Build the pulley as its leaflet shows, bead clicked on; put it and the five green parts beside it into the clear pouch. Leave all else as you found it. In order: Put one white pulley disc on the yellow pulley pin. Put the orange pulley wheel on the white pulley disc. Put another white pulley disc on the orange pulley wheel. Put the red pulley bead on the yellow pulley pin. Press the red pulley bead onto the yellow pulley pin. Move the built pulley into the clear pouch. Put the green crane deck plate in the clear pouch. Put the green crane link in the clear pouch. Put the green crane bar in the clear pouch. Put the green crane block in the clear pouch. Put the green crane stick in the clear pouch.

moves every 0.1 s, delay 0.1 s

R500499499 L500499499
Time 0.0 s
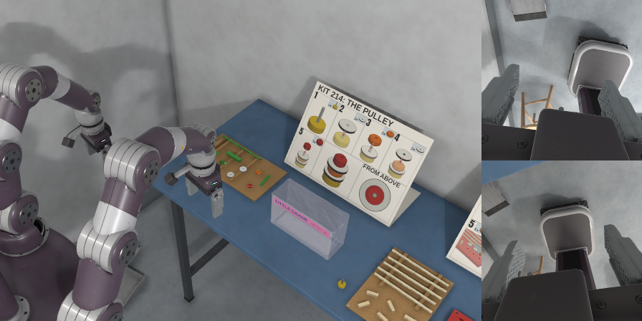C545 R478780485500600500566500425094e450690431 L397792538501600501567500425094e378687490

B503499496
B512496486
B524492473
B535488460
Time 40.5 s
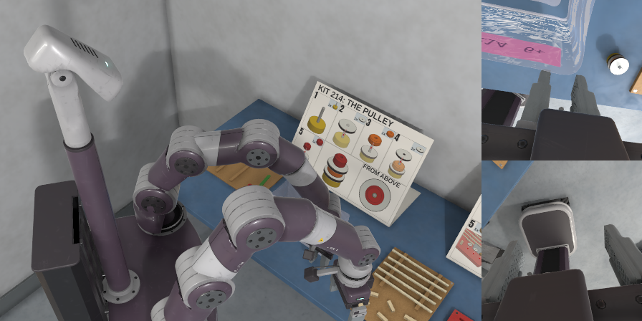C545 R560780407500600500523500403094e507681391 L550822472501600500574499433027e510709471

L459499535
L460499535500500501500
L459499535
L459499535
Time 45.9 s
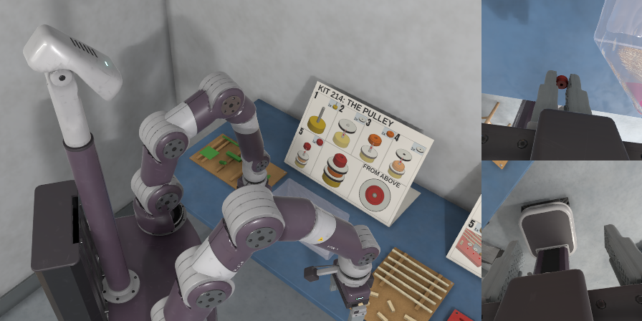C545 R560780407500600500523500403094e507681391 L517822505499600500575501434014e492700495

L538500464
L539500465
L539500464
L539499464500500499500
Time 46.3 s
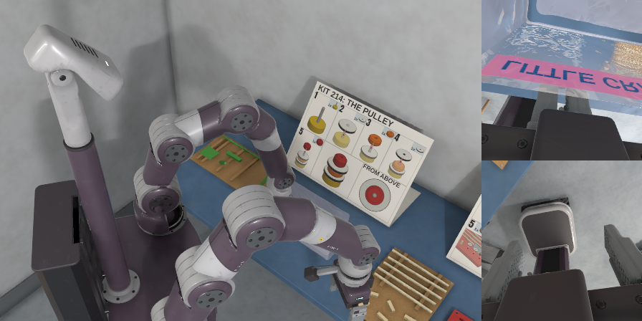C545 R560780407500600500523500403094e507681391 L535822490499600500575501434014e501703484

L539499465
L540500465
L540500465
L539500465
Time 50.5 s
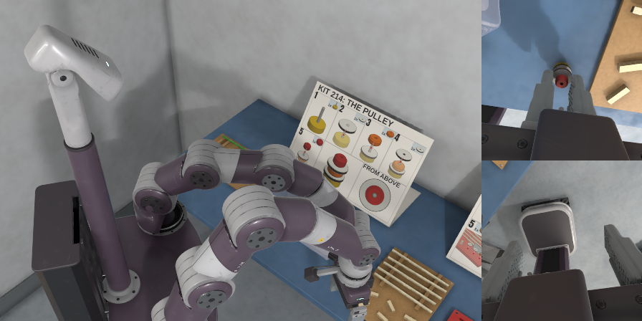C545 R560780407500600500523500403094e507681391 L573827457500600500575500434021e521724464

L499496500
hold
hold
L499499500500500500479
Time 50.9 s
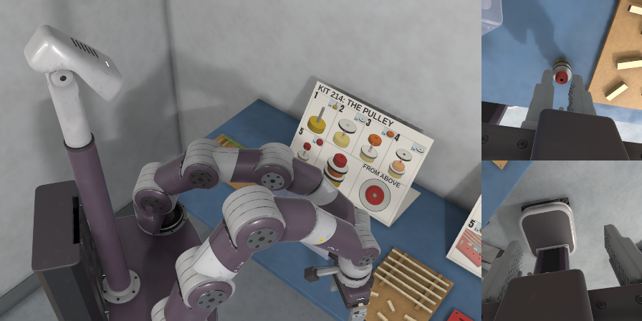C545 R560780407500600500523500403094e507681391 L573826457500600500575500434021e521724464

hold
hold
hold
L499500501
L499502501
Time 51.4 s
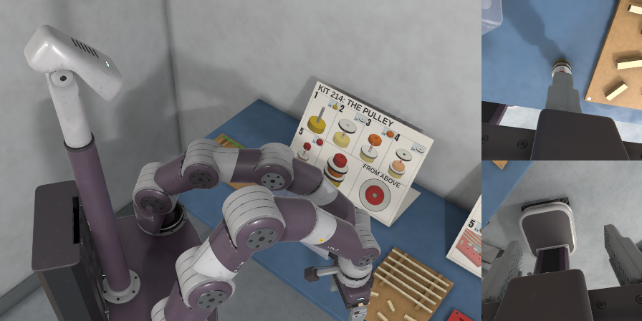C545 R560780407500600500523500403094e507681391 L573826457500600500575500434000e521724464

L499504500
L499504500
L498505500
L498507500
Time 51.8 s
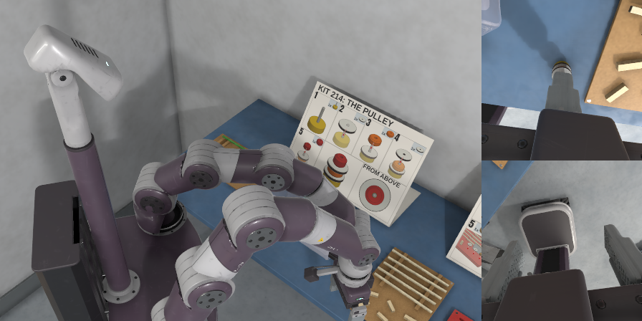C545 R560780407500600500523500403094e507681391 L573827457500600500575500434000e521725463

L498508500
hold
hold
hold
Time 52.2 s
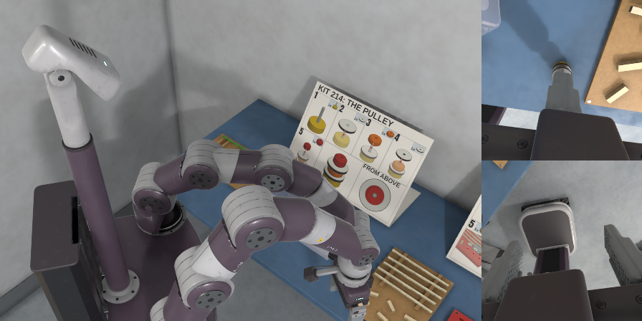C545 R560780407500600500523500403094e507681391 L573827457500600500575500434000e521725463

hold
L498504500
L498501500
L498499500
L498496500500500500524
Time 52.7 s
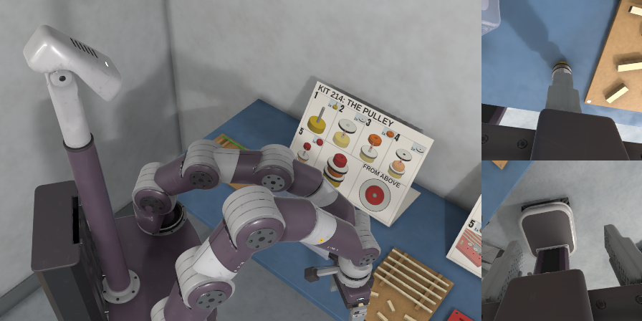C545 R560780407500600500523500403094e507681391 L573827457500600500575500434000e521725463

hold
hold
hold
hold
L499501501
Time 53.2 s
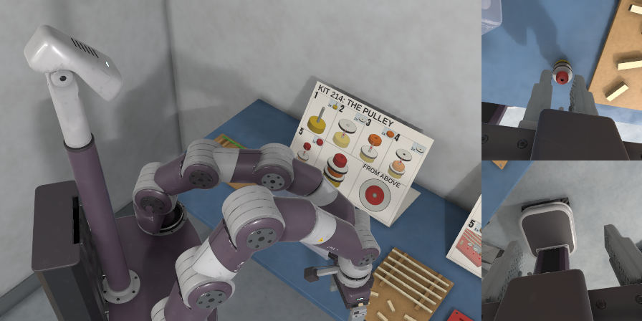C545 R560780407500600500523500403094e507681391 L573826457500600500575500434024e521724463

L499504501
L499505500
L499504500
L499502500
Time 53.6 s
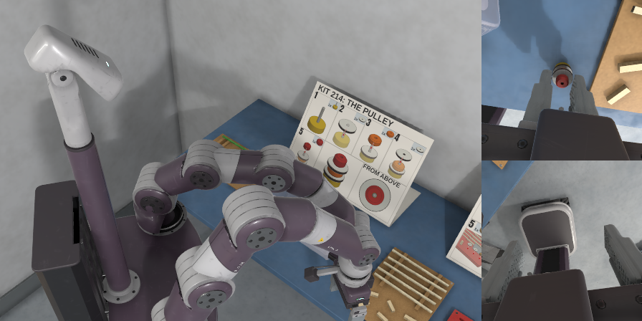C545 R560780407500600500523500403094e507681391 L573829457500600500575500434024e521726463

hold
L499499500500500500476
hold
hold
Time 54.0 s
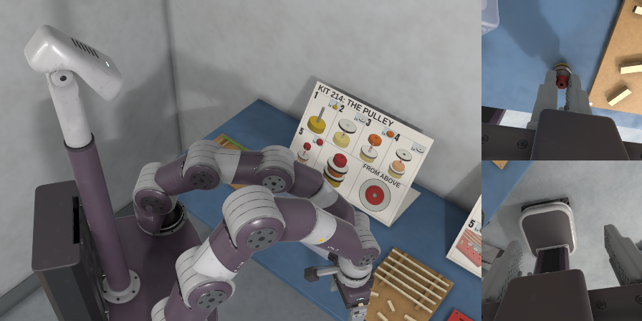C545 R560780407500600500523500403094e507681391 L573829457499600500575500434014e521726463

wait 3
L499493500
L499484501
L498471502
L498461503
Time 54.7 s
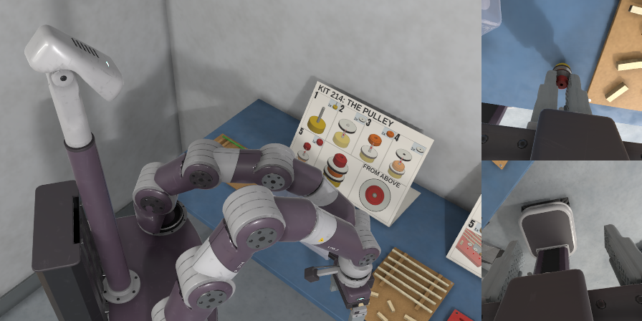C545 R560780407500600500523500403094e507681391 L573822457500600500575500434014e519721464

L497455506
L496453509
L494455514
L492458519
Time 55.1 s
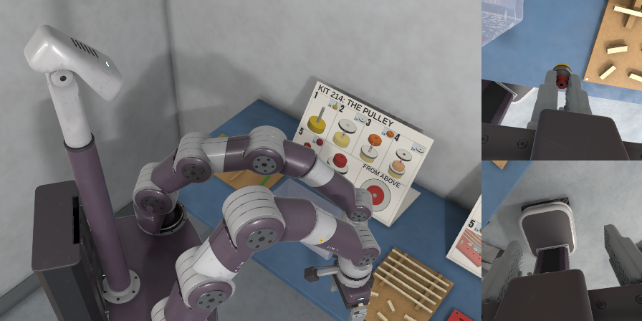C545 R560780407500600500523500403094e507681391 L572802461500600500575500434014e513708467

L489467528
L485477537
L483487542
L482495544
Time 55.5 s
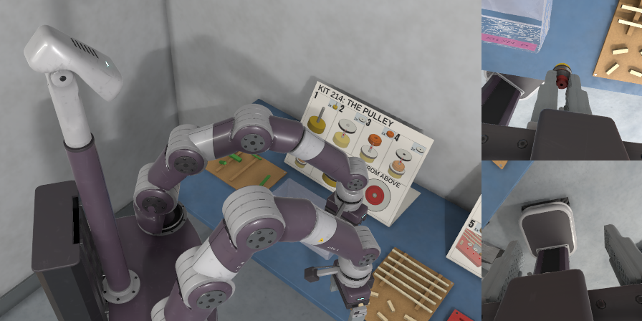C545 R560780407500600500523500403094e507681391 L567792473500600500575499434014e506699474

L482499543
L483499540
L487499530
L491500519
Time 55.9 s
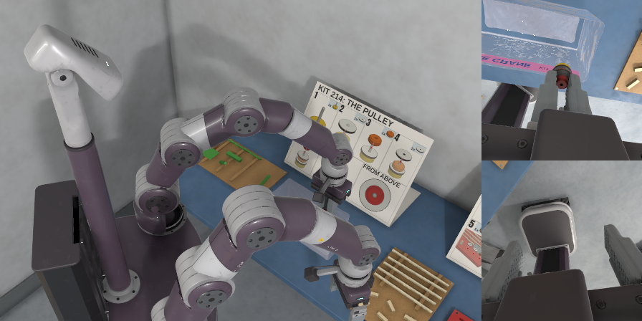C545 R560780407500600500523500403094e507681391 L559791492500600500575500434014e502697482

L496499509
hold
hold
hold
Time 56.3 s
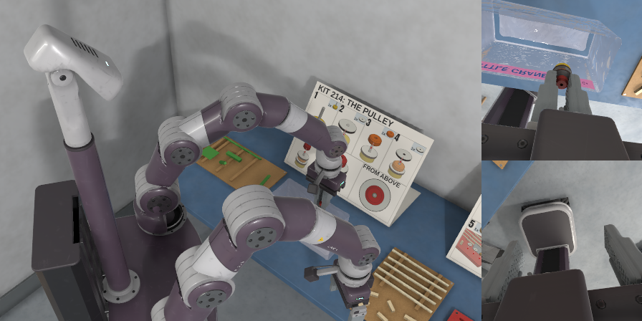C545 R560780407500600500523500403094e507681391 L558791495499600500575500434014e501697483

L499507500
L499518499
L500531498
L500542498
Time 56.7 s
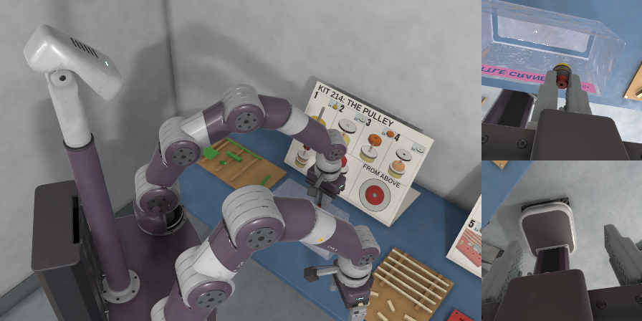C545 R560780407500600500523500403094e507681391 L558797494499600500575501434014e505701483

L500548499
L499549499
L499544499
L498536500
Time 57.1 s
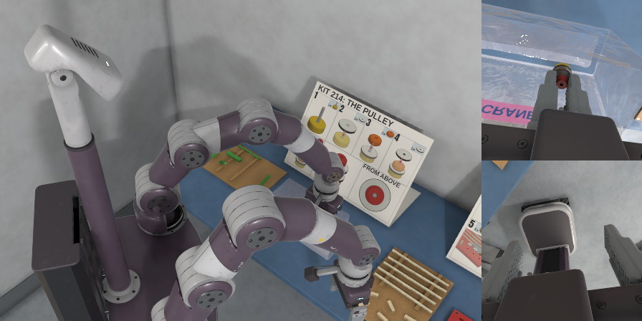C545 R560780407500600500523500403094e507681391 L559818494499600500575501434014e513713485

L498524500
L499514500500500499513
hold
L499501499
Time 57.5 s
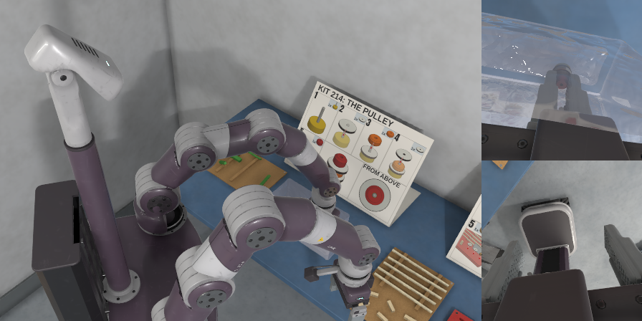C545 R560780407500600500523500403094e507681391 L559828494499600500575500434027e515718485

hold
hold
hold
L499491500
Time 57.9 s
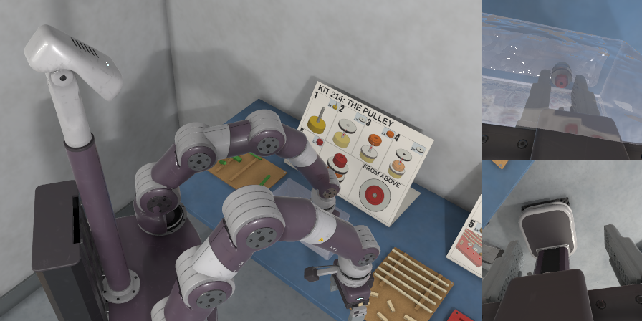C545 R560780407500600500523500403094e507681391 L559828494499600500575500434027e515718485

L499481501
L499467501
L497456503
L490452509
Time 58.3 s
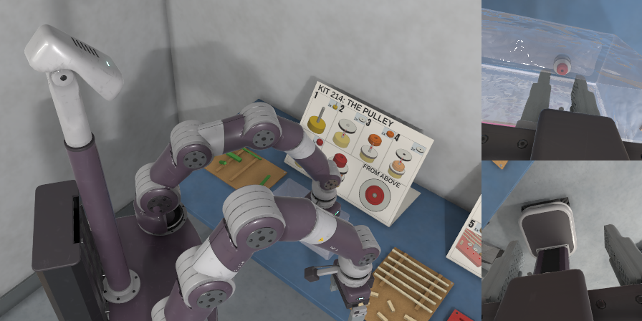C545 R560780407500600500523500403094e507681391 L558815495500600500575500434027e510708485

L484455517500500500540
L476465526500500501540
L470476533500500501537
L467486536
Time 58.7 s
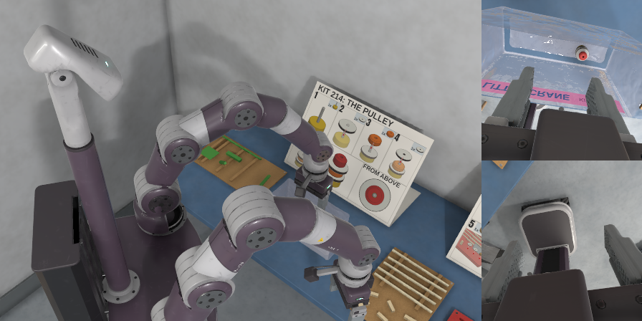C545 R560780407500600500523500403094e507681391 L549800505501600500575500434068e499697489

L465494537
L463499538500500501500
L463500539
L464502539500500501500
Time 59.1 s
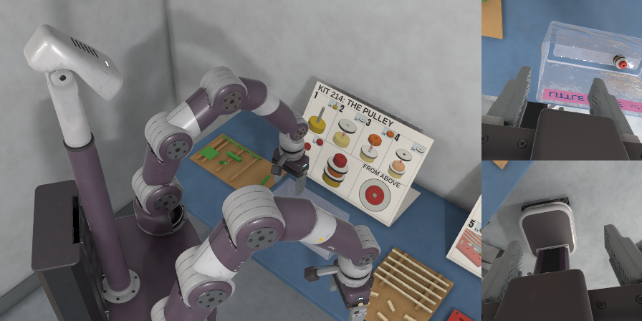C545 R560780407500600500523500403094e507681391 L533798522501600500575499434068e490693496

L464503538
L464504538
L464506538
L464508538
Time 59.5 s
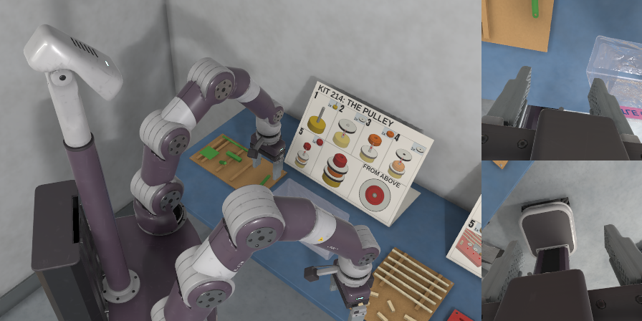C545 R560780407500600500523500403094e507681391 L516801541500600499575499434068e483694505

L465508538
L465510538
L465512537501501501500
L465512537
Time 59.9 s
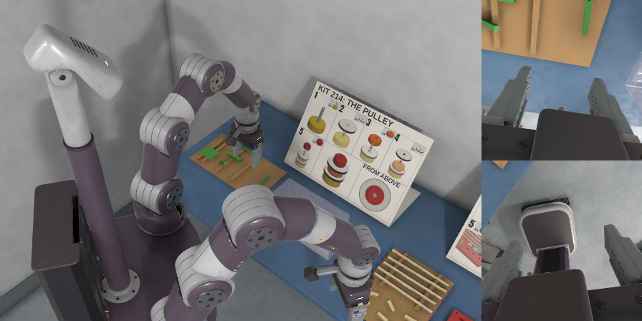C545 R560780407500600500523500403094e507681391 L502805556500600499574499433068e477698516

L465512537501500500500
L465513537
L465513537
L465512537
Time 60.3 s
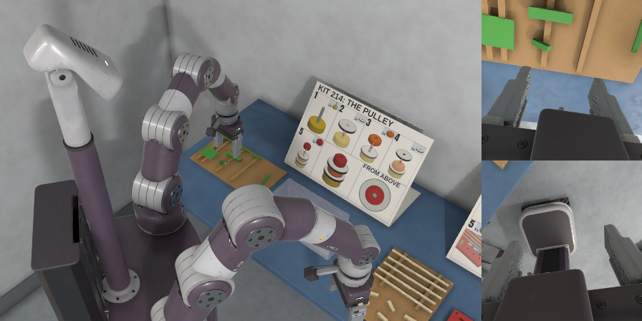C545 R560780407500600500523500403094e507681391 L485812575500600499574499433068e470704527

L466513537
L470514532
L475515526
L485516515
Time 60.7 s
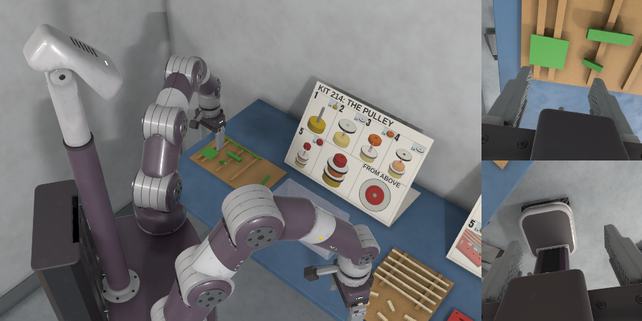C545 R560780407500600500523500403094e507681391 L474817587500600499574499433068e464713536

L494516505
L498510500
hold
hold
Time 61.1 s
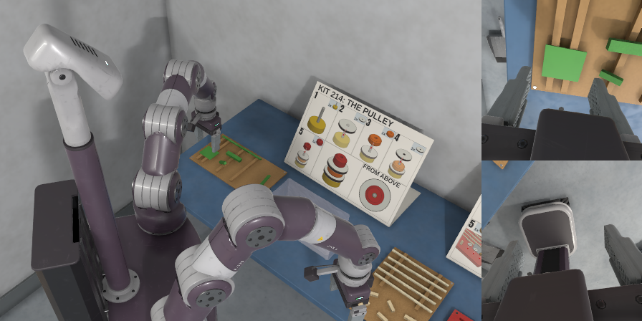C545 R560780407500600500523500403094e507681391 L473822588500600500574500433068e463717539

L499499499500501500500
hold
hold
hold
hold
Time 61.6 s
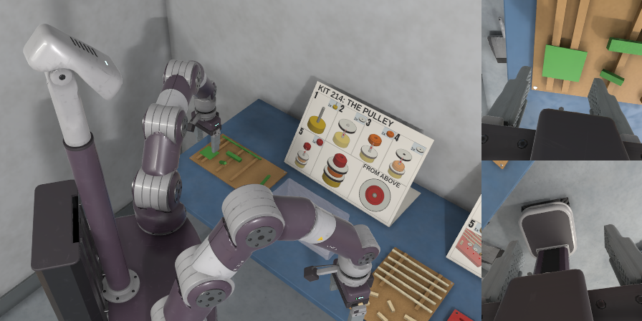C545 R560780407500600500523500403094e507681391 L472822588500600500574500433068e463717539

L500498498
hold
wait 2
L499504498
L499510498
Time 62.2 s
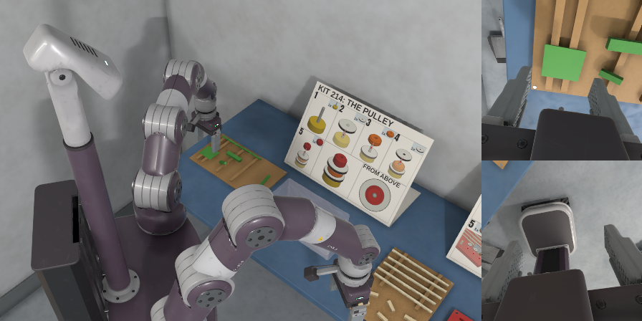C545 R560780407500600500523500403094e507681391 L473822588500600500574500433068e463718539

L499516498
L499520499
L499518499
L499511499
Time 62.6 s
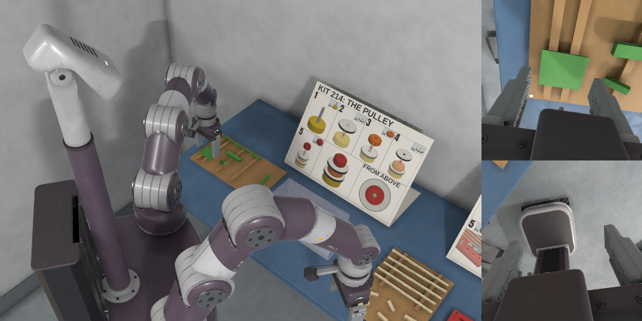C545 R560780407500600500523500403094e507681391 L472830588500600499574500433068e464723541

hold
L500500498
hold
L499499499500500500460
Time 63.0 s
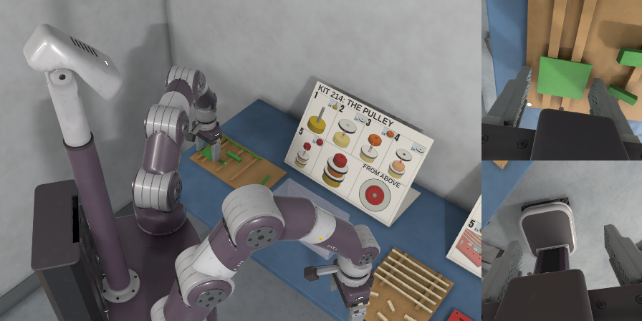C545 R560780407500600500523500403094e507681391 L473832588500600500574500433068e464724541

L499499499500500500460
L499499499500500500460
L499499499500500500490
L500499499500500500490
L500499499500500500490
hold
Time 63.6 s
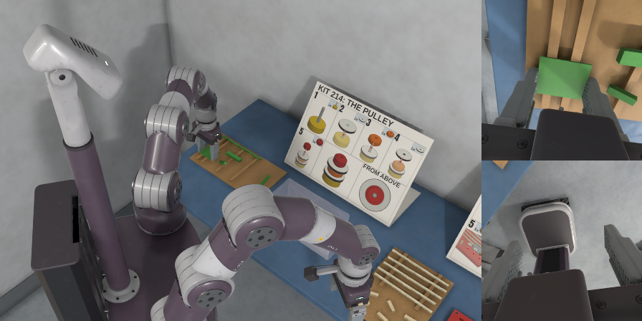C545 R560780407500600500523500403094e507681391 L473833588500600500574500433053e464724541

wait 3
L499491499
L501483497
L509479487
L518478478
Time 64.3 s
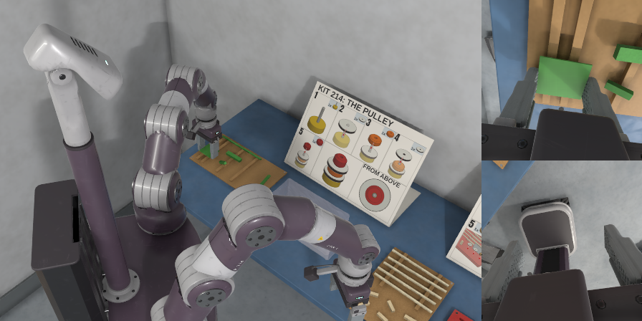C545 R560780407500600500523500403094e507681391 L473828587500600500574500433053e465719539

L525479470
L529481465
L530483463
L531483462
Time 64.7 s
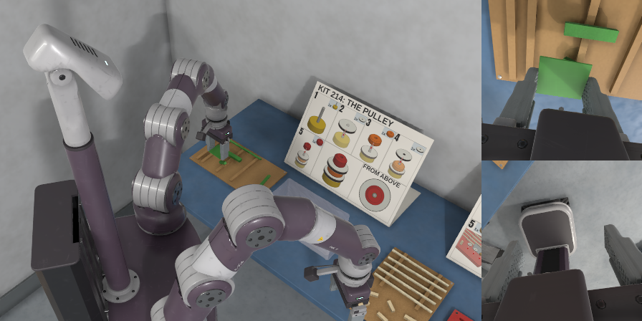C545 R560780407500600500523500403094e507681391 L485820574499600501574501433053e472709529

L531483462
L531482463
L531482463
L530483463
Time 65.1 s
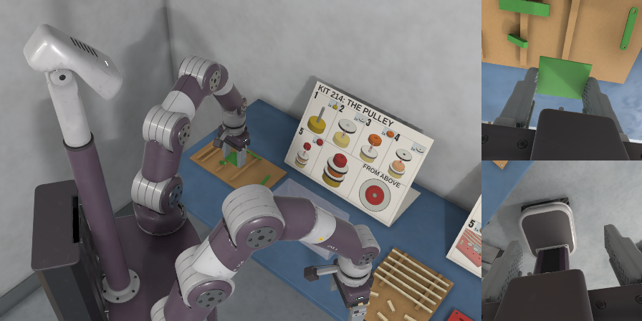C545 R560780407500600500523500403094e507681391 L500812558499600500574501433053e478701518

L531483463500499499500
L531483463
L531483462499500500500
L531483463
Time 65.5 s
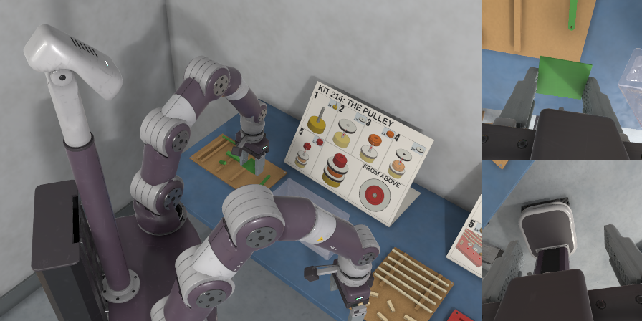C545 R560780407500600500523500403094e507681391 L514805542500600501575501433053e483695506

L531485463
L532487462499499499500
L533490462
L533493461
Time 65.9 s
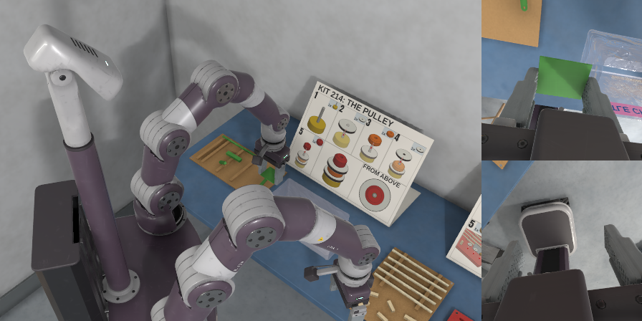C545 R560780407500600500523500403094e507681391 L528799525500600501575501434053e488693497

L532499461
L531506463
L526520470
L519534478
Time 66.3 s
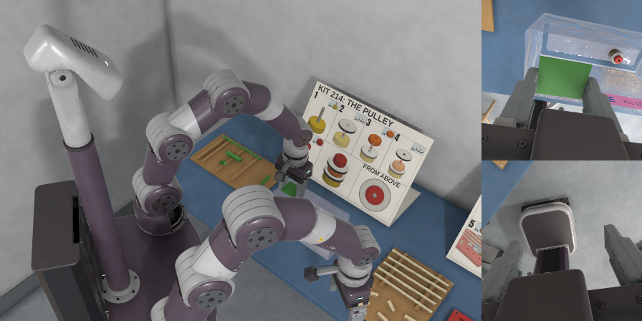C545 R560780407500600500523500403094e507681391 L543803508499600500575501434053e497697490

L510544487500500499500
L503547495
L500545499
L499540500
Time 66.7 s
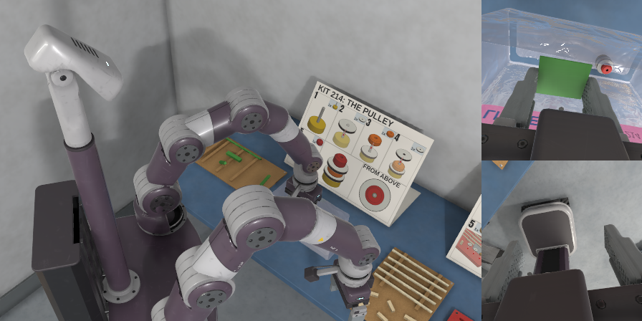C545 R560780407500600500523500403094e507681391 L546823505499600500575501434053e507710492

L499529500
L499518500500500499510
L499508500
hold
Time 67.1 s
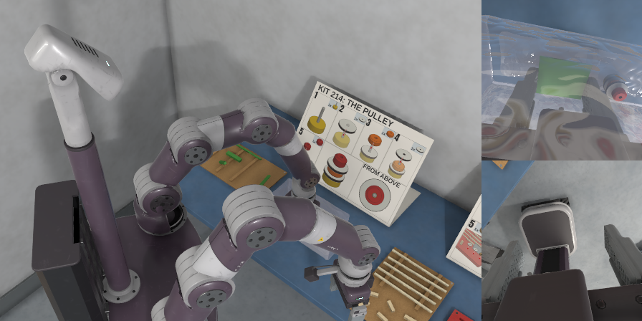C545 R560780407500600500523500403094e507681391 L546832505499600500575500434063e511716493

hold
hold
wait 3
L499500500
hold
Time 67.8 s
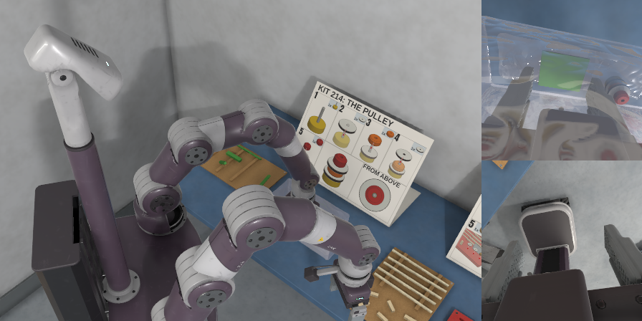C545 R560780407500600500523500403094e507681391 L546832505500600500575500434063e511716493

hold
hold
L499491500
L499481500
L499467500
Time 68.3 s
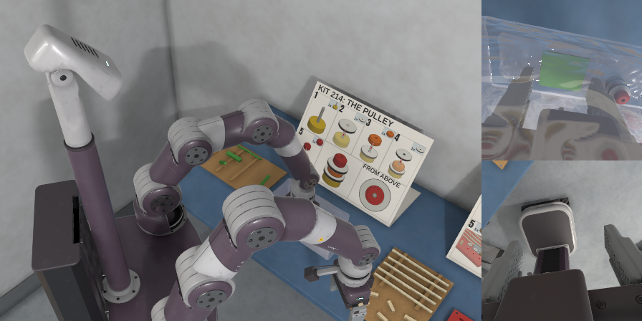C545 R560780407500600500523500403094e507681391 L546828505500600500575500434063e509713492

L499456501
L497452505
L493452511500500501460
L488458522500499501460
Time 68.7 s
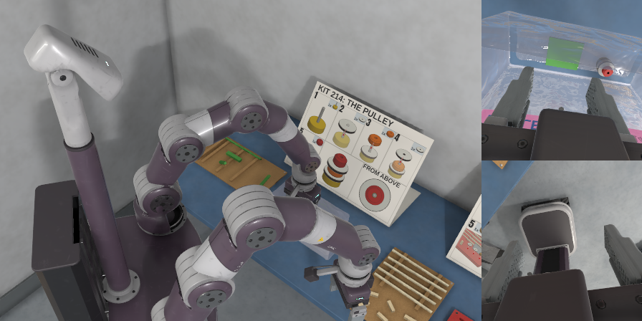C545 R560780407500600500523500403094e507681391 L545808508501600500575500434052e500700491

L484467532500498501469
L480480540500497501500
L477490544500497501500
L477496546500497500500
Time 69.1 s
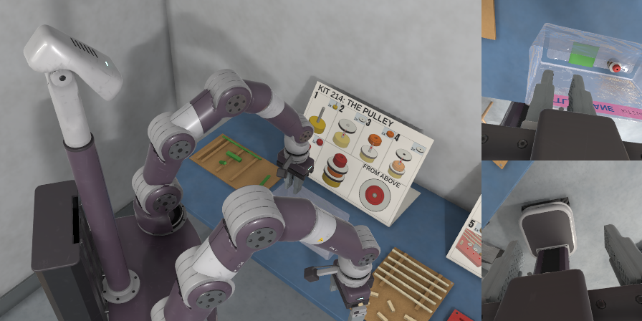C545 R560780407500600500523500403094e507681391 L536799524500600500577500437021e492695498

L476501546500497500500
L477509544501497501500
L478518542501497501500
L481528537501497500500
